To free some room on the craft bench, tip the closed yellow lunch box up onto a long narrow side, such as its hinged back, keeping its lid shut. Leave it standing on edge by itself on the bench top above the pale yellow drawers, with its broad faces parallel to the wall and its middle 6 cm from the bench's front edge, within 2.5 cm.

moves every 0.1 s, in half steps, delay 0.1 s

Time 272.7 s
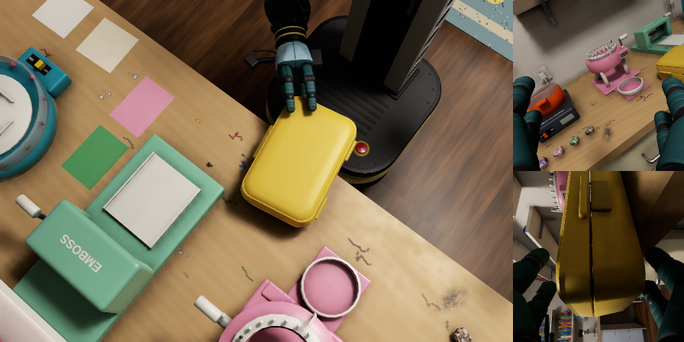C573 R512713339508505400499600505085t519448632i519550632m481550633r481450633e496690466 L603667294413507451458543580112t519566631i519434631m481434631r481566631e629682392

R498498492i500500498m500501498r500499498
R499500494t500501498i500506498m500506498r500494498
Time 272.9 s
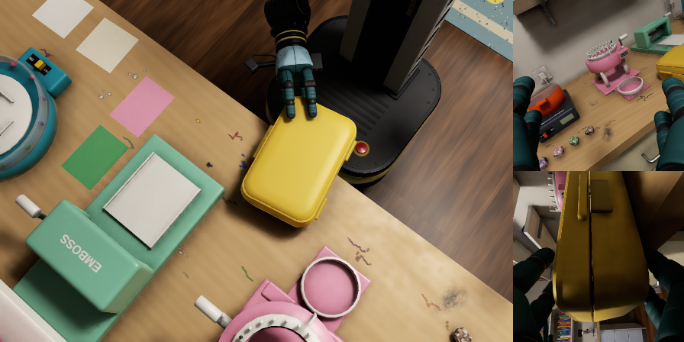C573 R513713337508505400499600505076t519453632i519545633m481545633r481455633e496690465 L603667294413507451458543580112t519566631i519434631m481434631r481566631e629682392

Rt500504500i500504499m500504499
Rt500505500
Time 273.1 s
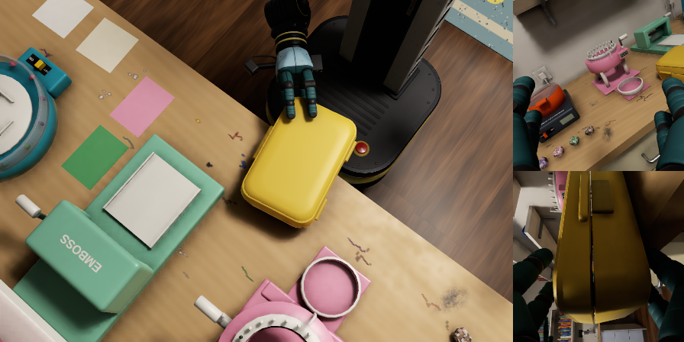C573 R513713337508505400499600505080t519451631i519548631m481548631r481451631e496690464 L603667294413507451458543580112t519566631i519434631m481434631r481566631e629682392

Rt500506500
Rt500505500
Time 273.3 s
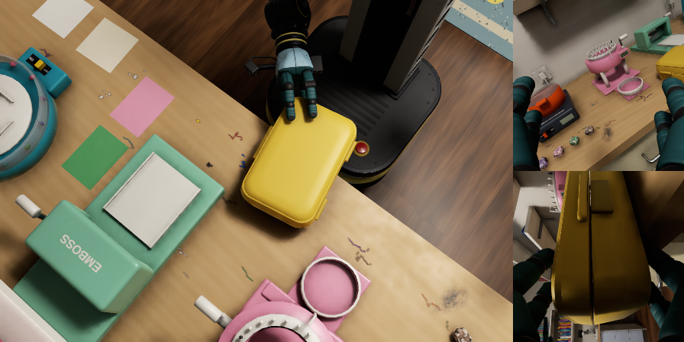C573 R513713336508505400499600505079t519455631i519550631m481550631r481450631e497691464 L603667294413507451458543580112t519566631i519434631m481434631r481566631e629682392

Rt500502500i500496500m500497500r500504500
Rt500511499i500481500m500481500r500519500
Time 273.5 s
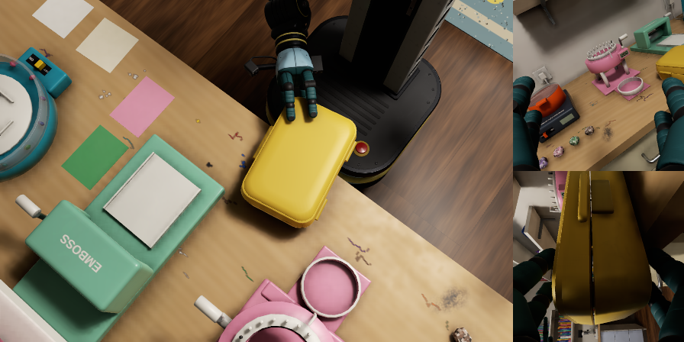C573 R513713336508505400499600505077t519457631i519550631m481551631r481450631e497691464 L603667294413507451458543580112t519566631i519434631m481434631r481566631e629682392

Rt500522497i500465496m500465496r500535496
Rt500530494i500456490m500456490r500544490
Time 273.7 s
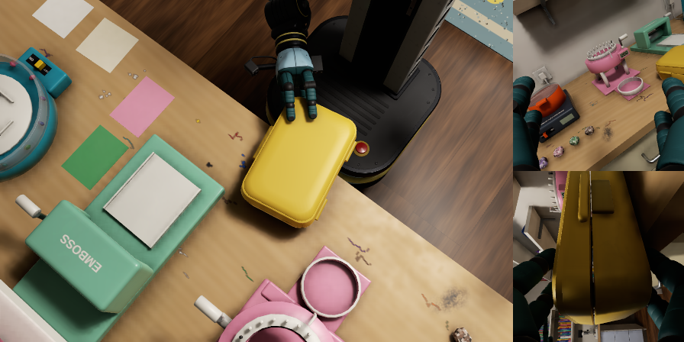C573 R513713336508505400499600505069t519458631i519544631m481544631r481458631e497691464 L603667294413507451458543580112t519566631i519434631m481434631r481566631e629682392

Rm500459491r500540491
R499500503
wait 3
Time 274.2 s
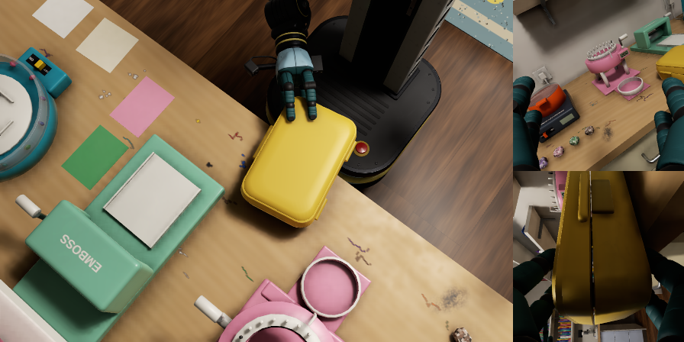C573 R513713336508505400499600505068t519459631i519543631m481543631r481459631e497690464 L603667294413507451458543580112t519566631i519434631m481434631r481566631e629682392

R496494502501498502500
R494488501503494505500
R491474500505490511500
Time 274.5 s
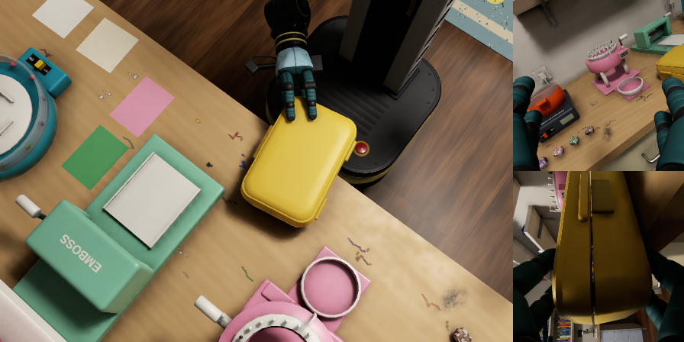C573 R513713337509505401499600505068t519459630i519543631m481543631r481459631e496690464 L603667294413507451458543580112t519566631i519434631m481434631r481566631e629682392

R488462499507484514500
R487452495508478521500
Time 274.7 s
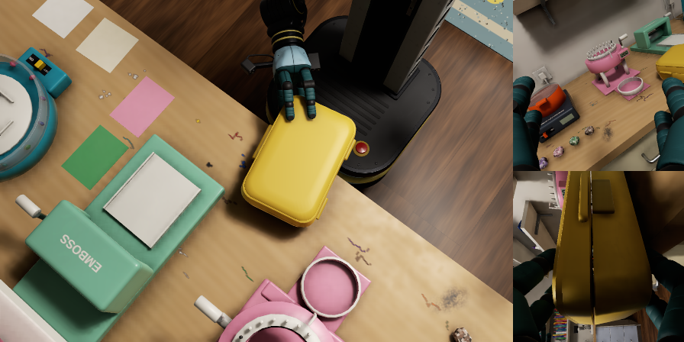C573 R512711336512508401495600507068t519459630i519543631m481543631r481459631e495690465 L603667294413507451458543580112t519566631i519434631m481434631r481566631e629682392

R485444492510472526500
R487444486510468531500
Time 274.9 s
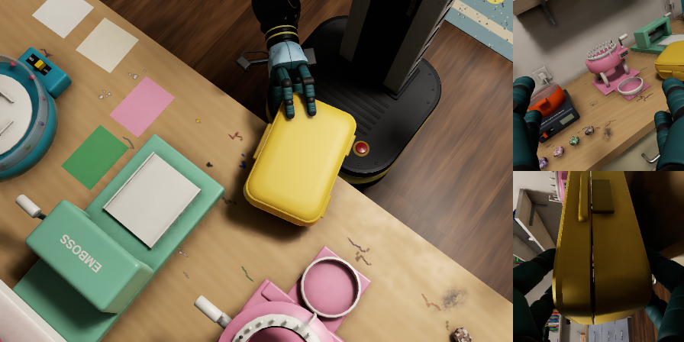C573 R511707336518512402488599510068t519459630i519543631m481543631r481459631e493689465 L603667294413507451458543580112t519566631i519434631m481434631r481566631e629682392

R488448484509466533500
R490456478505466533500
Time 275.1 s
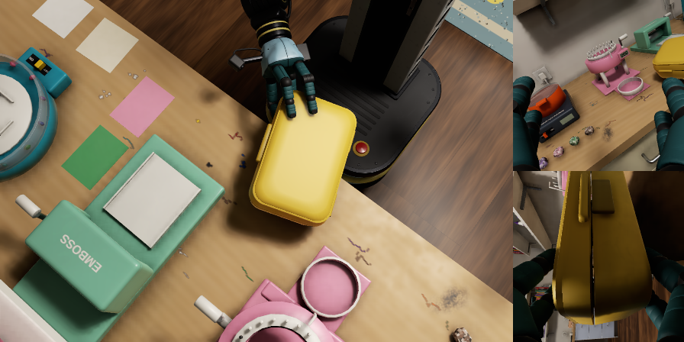C573 R510702335526518405478597512068t519459630i519543631m481543631r481459631e487689463 L603667294413507451458543580112t519566631i519434631m481434631r481566631e629682392

R493462477505466533500
R498468472503466534500
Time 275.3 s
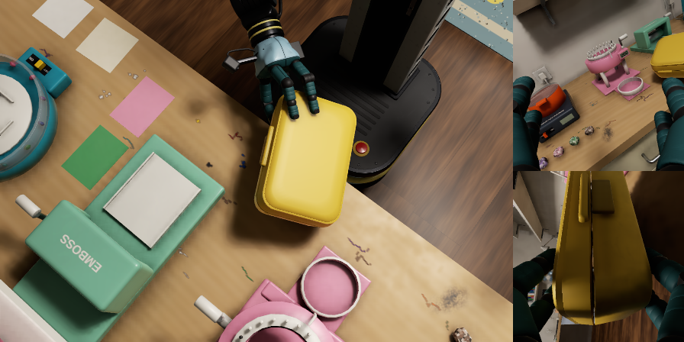C573 R509699333533522408467594511068t519459630i519543631m481543631r481459631e479687460 L603667294413507451458543580112t519566631i519434631m481434631r481566631e629682392

R500472471503466534500
R502476468500464533500
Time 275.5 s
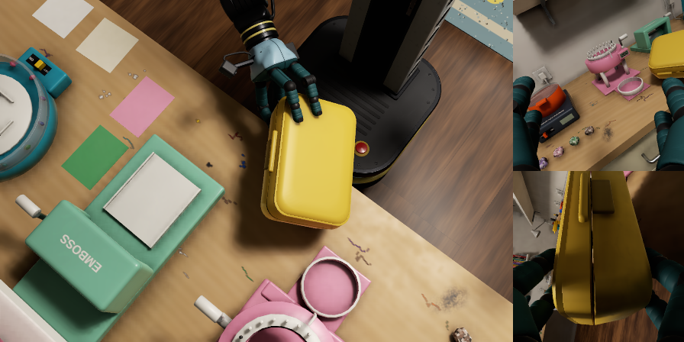C573 R509696331539527412457590509068t519459630i519543631m481543631r481459631e471684454 L603667294413507451458543580112t519566631i519434631m481434631r481566631e629682392

R503478465498464534500
R505478464496466533500
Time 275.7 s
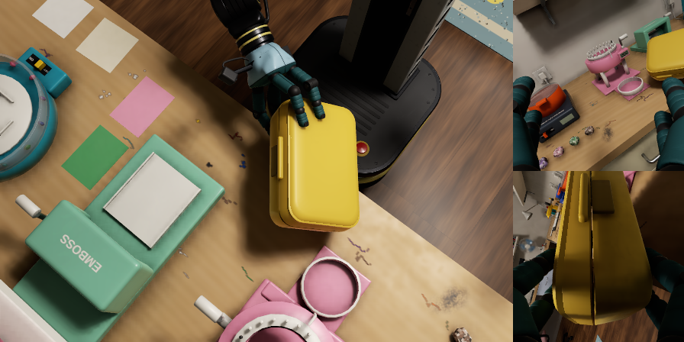C573 R510695328545532417447585504068t519459630i519543631m481543631r481459631e465681448 L603667294413507451458543580112t519566631i519434631m481434631r481566631e629682392

R507480463494466534500
R509482463494466534500
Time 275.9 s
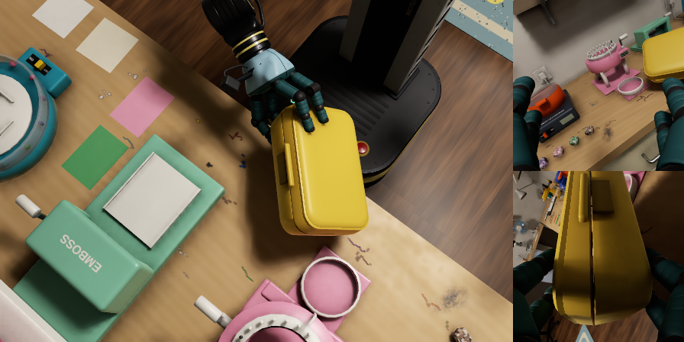C573 R510693325550536421439579498068t519459630i519543631m481543631r481459631e460678442 L603667294413507451458543580112t519566631i519434631m481434631r481566631e629682392

R511484462491466533500
R511488464489466534500
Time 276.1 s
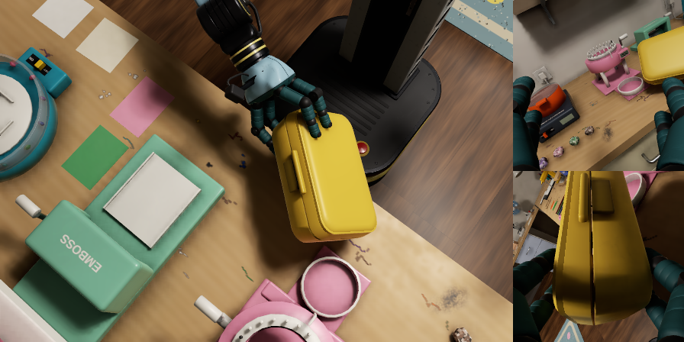C573 R511692321554541426432572489068t519459630i519543631m481543631r481459631e457675436 L603667294413507451458543580112t519566631i519434631m481434631r481566631e629682392

R511492464489466532500
R512494465487466533500
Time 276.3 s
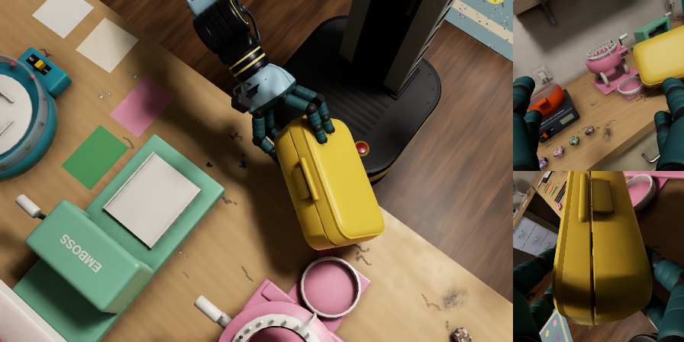C573 R512691318557544431426565480068t519459630i519543631m481543631r481459631e456673430 L603667294413507451458543580112t519566631i519434631m481434631r481566631e629682392

R511498466486468531500
R510500469483468530500
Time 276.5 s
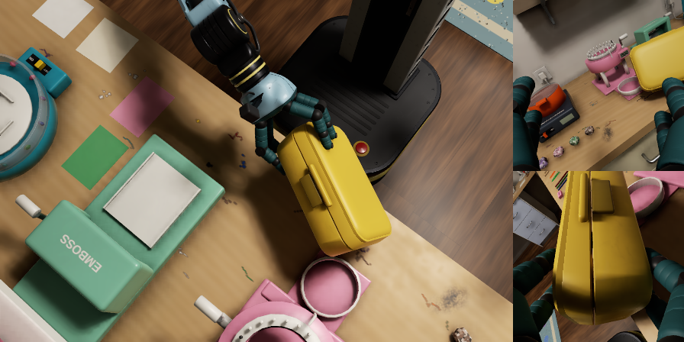C573 R514691315560547435423556470068t519459630i519543631m481543631r481459631e456672424 L603667294413507451458543580112t519566631i519434631m481434631r481566631e629682392

R510502471482468528500
R509502472481468529500
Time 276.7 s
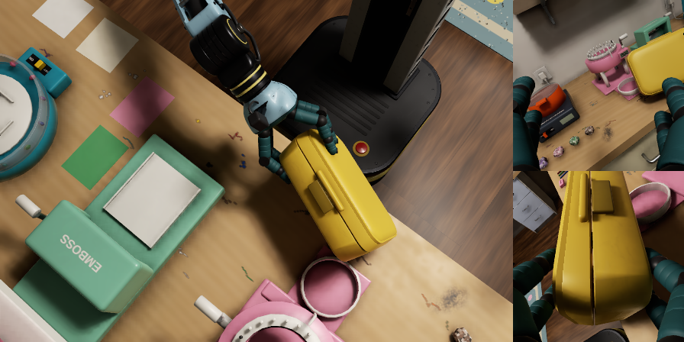C573 R515692312562550439422548460068t519459630i519543631m481543631r481459631e456670419 L603667294413507451458543580112t519566631i519434631m481434631r481566631e629682392

R508506474480468527500
R505508478477468526500
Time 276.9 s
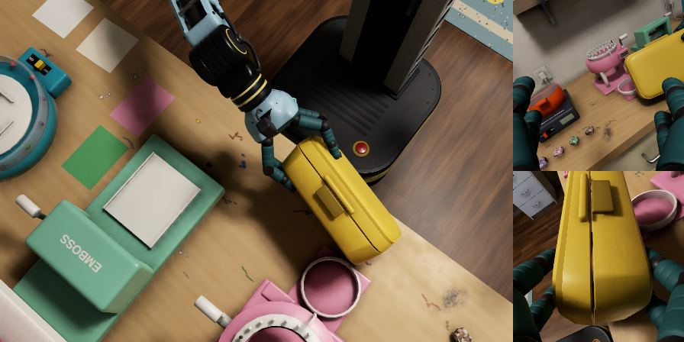C573 R516692309563552442423538450068t519459630i519543631m481543631r481459631e457669415 L603667294413507451458543580112t519566631i519434631m481434631r481566631e629682392

R502510481476468525500
R499510485477470522500
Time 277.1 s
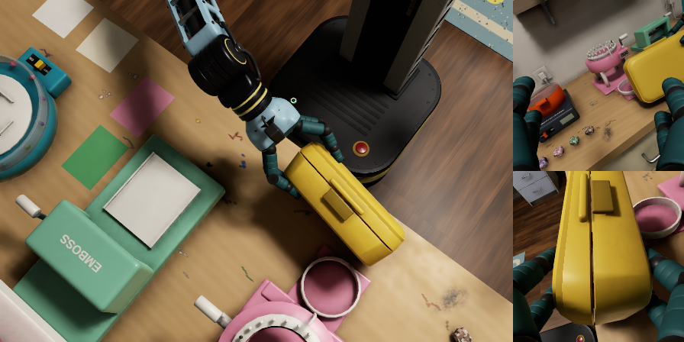C573 R516693307565553445425529440068t519459630i519543631m481543631r481459631e458668411 L603667294413507451458543580112t519566631i519434631m481434631r481566631e629682392

R499508489478474519500
R498506492483480515500
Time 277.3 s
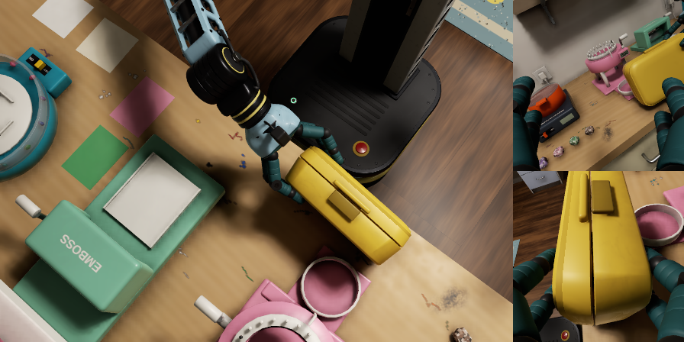C573 R516695306566554448430520432068t519459630i519543631m481543631r481459631e460668409 L603667294413507451458543580112t519566631i519434631m481434631r481566631e629682392

R498502496489486510500
R498500501494494505500
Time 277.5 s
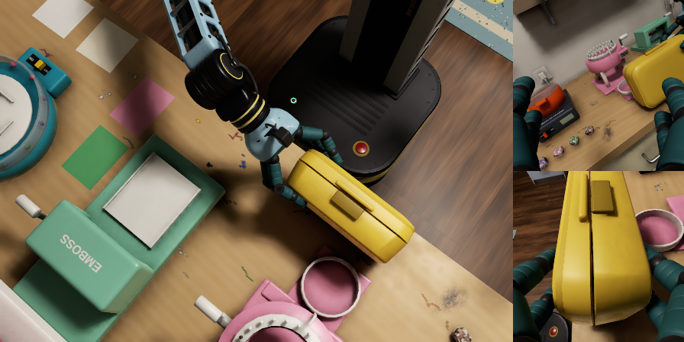C573 R516695305567555449433513427068t519459630i519543631m481543631r481459631e460668407 L603667294413507451458543580112t519566631i519434631m481434631r481566631e629682392

hold
hold
